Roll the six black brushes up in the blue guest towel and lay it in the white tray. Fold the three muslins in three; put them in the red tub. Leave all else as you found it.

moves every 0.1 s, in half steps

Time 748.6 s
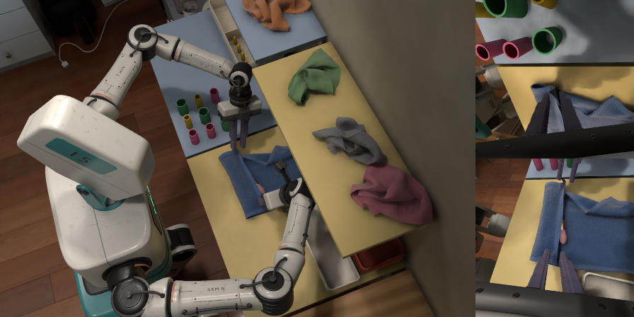C562 R485867409460587530588527540022e490787320 L463867456489591461589527537022e401785501

hold
hold
hold
R500496497503500497500 L502498501500500497500
R498492496505500494500 L502496504500500494500
R498486493510500488500 L502490504502498488500
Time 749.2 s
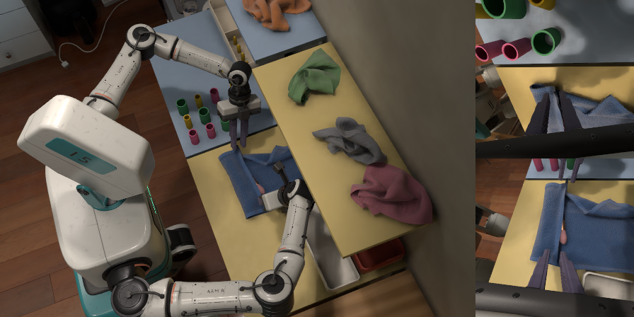C562 R484866409463587532588523541022e490786318 L464867457491592461589524537022e400785501

R496482492516502482500e499474455 L503486505503498484500
R489482491518502479500e496468446 L506482508501498480500
R484486491518500479496 L509482511500500479500
R474490494518500479500 L513486509500498479500
R464488499521502478489 L520488507498496477494
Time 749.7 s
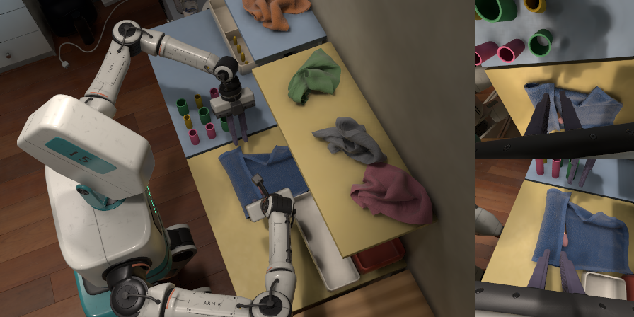C562 R480862407481586547591498541022e489779305 L467862459510592462592507539022e390784505

R456492502520502480500 L529490506495496478500
R451494505518500481487 L534492503495496478488
R450498510517500483500 L540496502494494479500
R451500514516500485500 L541496501494492482497e496502502
R456502518514498486500 L541498501495494485500e502502501
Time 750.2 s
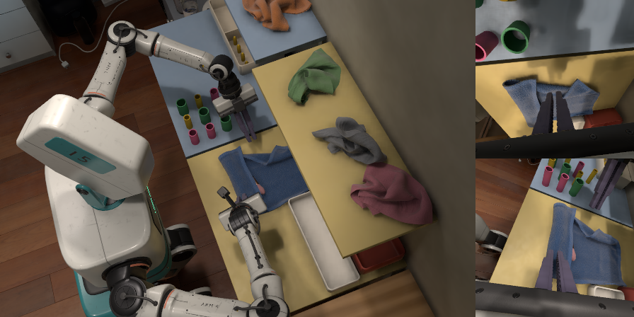C562 R466861409495579561589476539008e488776302 L477860460529586458589491544007e386786506

R459504520516498487492 L540498500495496485500e506504500
R462508523516500487500 L537504500495496488500
R465510526514500486500 L536506501496496489493
R468512528512500489500e502556525 L533508499496496492500
R471512528509498492500e501546527 L528510498495498493500
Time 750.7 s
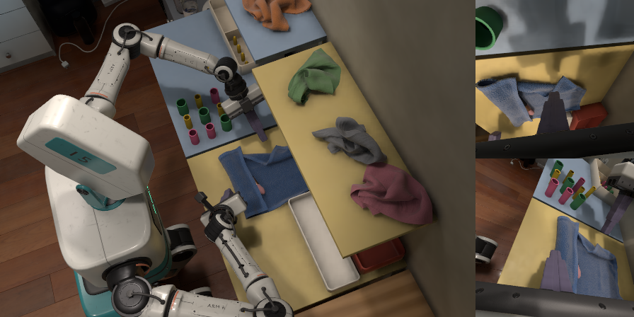C562 R456863416502571571585462536000e489792304 L486862460539581456586484548000e389788505

R475512526508498494500e498546524 L527510499497498495500
R479514524508500494500e496546523 L523510498498498496500
R485512521 L520508498
R487510518503500497500 L514508499500498497500
R492506512 L511506499
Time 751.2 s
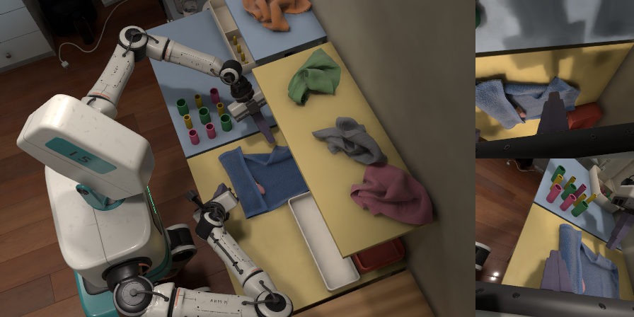C562 R452866421505567574583457534000e489802311 L491864459542579455585483549000e392790504

R495504506501498498500 L506504500
R497502503
hold
L500500500
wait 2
R500502500 L504502498497500500500
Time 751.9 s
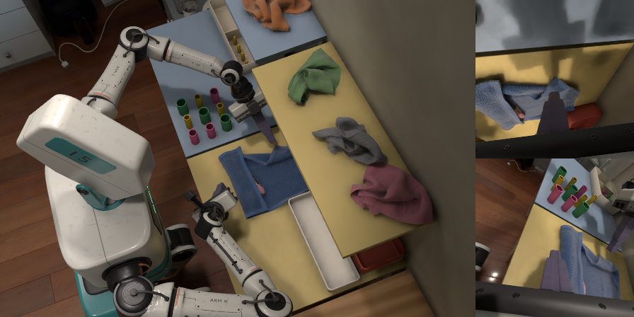C562 R451867422505567574583456535000e489803312 L492865459542579455585482549000e393790504

R500504503 L505506497496500502500
R500506506501500498500 L510512495495500503500
R500508506504500498500 L512514492495498503500
R502512507 L512520495495498503500
R504514508501500498500 L511524493493498505500
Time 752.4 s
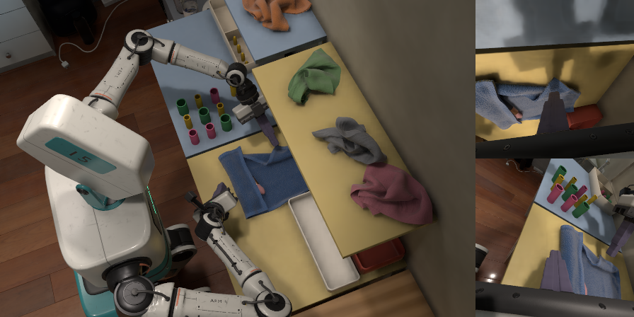C562 R451869423505565575583455534000e488806312 L495868458541578452585487551000e397793502

R502514510503498497500 L508528496495500506500
R502514510 L505526497498500506500
R505514507 L504524498499500504500
R505514507 L503522500
R506512505 L502518501499500502500
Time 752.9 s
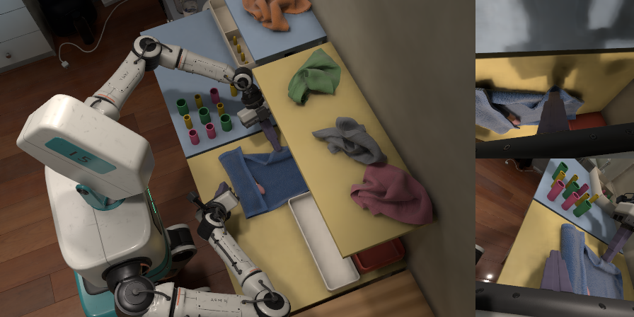C562 R452872425505565576582453534000e487809313 L496874457537578450586492551000e401797500

R506508505 L502510501
R505506504 L502504501
R503504503 L502504504
R502502501 L504504508
L505504512502502501500
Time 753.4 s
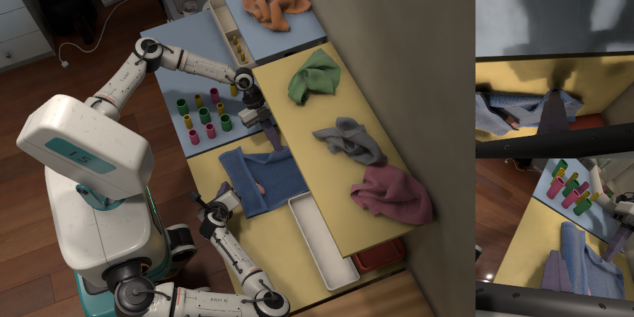C562 R453874426506565576582453534000e487810313 L497876458537578449586493551000e402798500

L507504516
L510504519500504500500
L510504522500504500500
L513504524502504501500
L514504527502504501500
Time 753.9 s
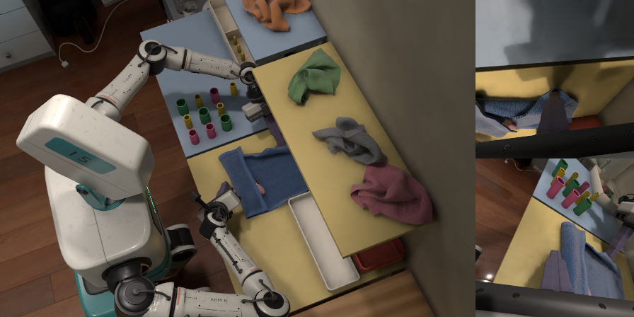C562 R453874426506565576582453534000e487810313 L500876463535578448587493548000e405799498

L515504529502504501500
L514504527502506501500
L514504527502506501500
L516504527503506500500
L516504524501506498500
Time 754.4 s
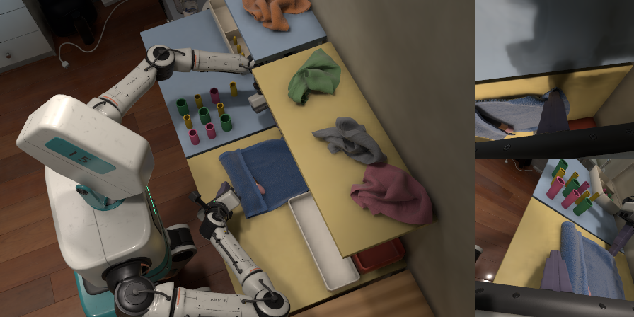C562 R453874426506565576582453534000e487810313 L504876470532578447590493543000e412801494

L515504523500506500500
L512504520502504501500
L510504516502504501500
L508504515
L507504511503502500500
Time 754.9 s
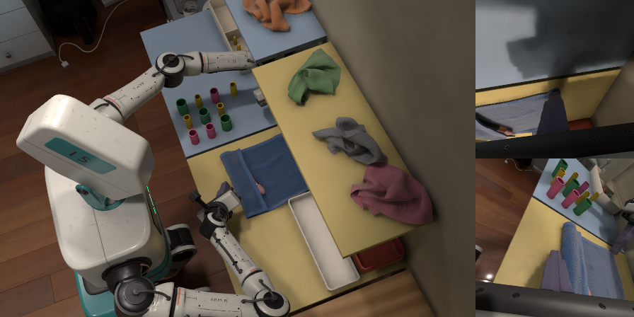C562 R453874426506565576582453534000e487810313 L507876475529578445592493539000e419803488

L504504508
hold
hold
hold
hold
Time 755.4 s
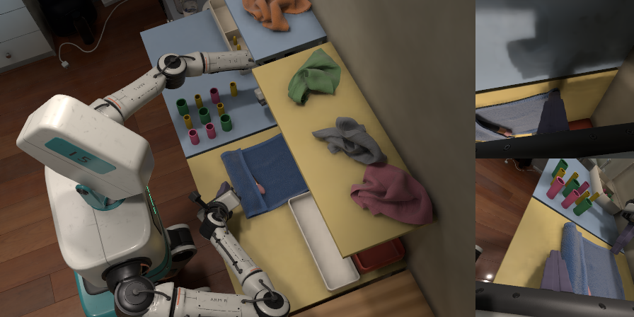C562 R453874426506564576582453534000e487810313 L507876475529579446592493539000e419803488

L500500503
L500496503500500500510
L500490500500500500507
L503482497500500500509
L504480493
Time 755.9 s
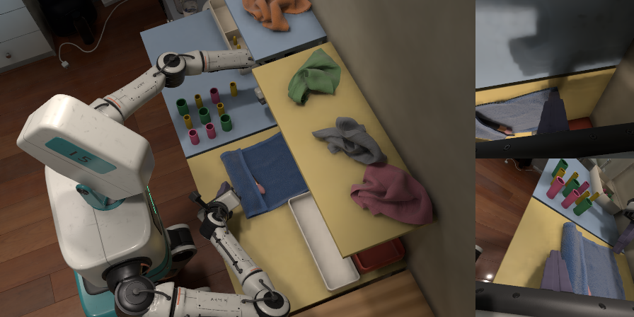C562 R453874427505565576582453534000e487810313 L508874475529579446592493539004e419802488

L505484488500500500512
L507488482
L514490475499500502509
L519492466497500503500
L522492458497500503505
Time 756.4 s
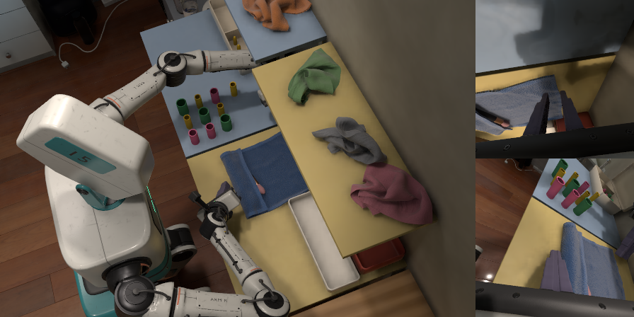C562 R453874427506565576582453534000e487810313 L510871471529578445592494539025e421800487

L522494456497500503500
L522498456496500502504
L522502456496500502500
L521506457497500503500
L519508459497500503500
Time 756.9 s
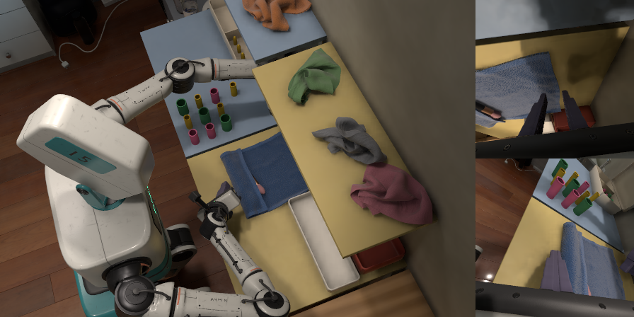C562 R453874427506565576582453534000e487810313 L517870457526577442592498539034e427801481

L519512466496500502500
L512514476
L507516485499500502503
L504516493
L502518494
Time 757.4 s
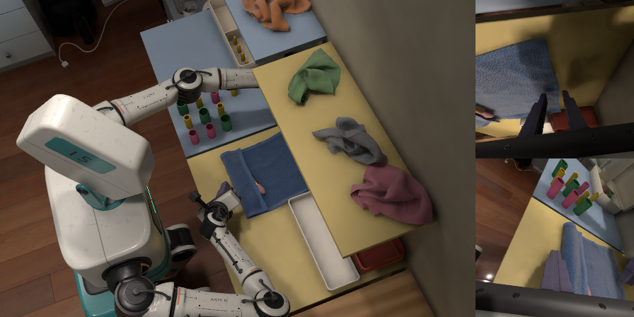C562 R453874427506565576582453534000e487810313 L519874451525577441592500539034e432804474

L501514498
L500510500500500500503
hold
hold
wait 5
L498504499500500500495
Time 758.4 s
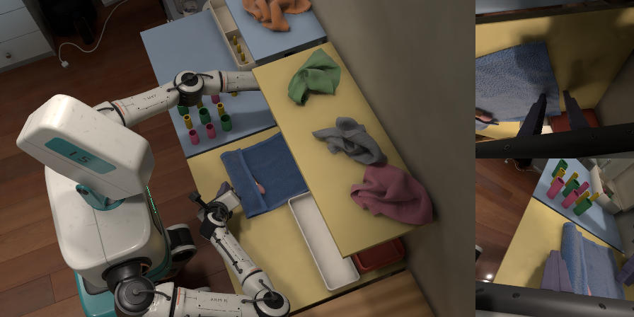C562 R453874426506565576582453534000e487810313 L520876451525576441592500539037e432805473

L498504499500500500491
L496502499
L494504498500500500488
L496504499
L496504499501500498494
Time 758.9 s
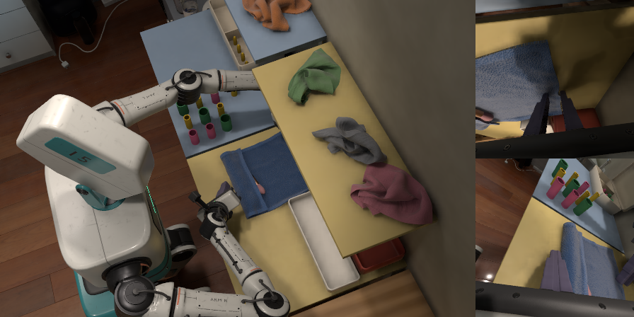C562 R453874427506565576582453534000e487810313 L519876451525576440592500539025e431805475

L494504498
L494504498502500501497
hold
L496504499500500500496
L493502499
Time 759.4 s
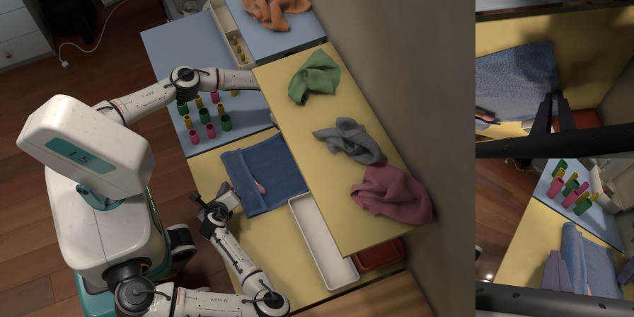C562 R453874426506565576582453534000e487810313 L518876450526576441592500539012e429805477

L493504499500500500497
L494504498
L494504498502500501497
hold
L496504499
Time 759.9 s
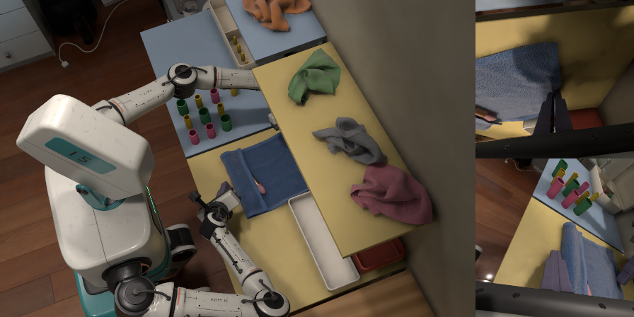C562 R453874426506565576582453534000e487810313 L517876450526577441592499539005e427804479

L494504498
L493504499
L496504499499500502490
L497504500
hold
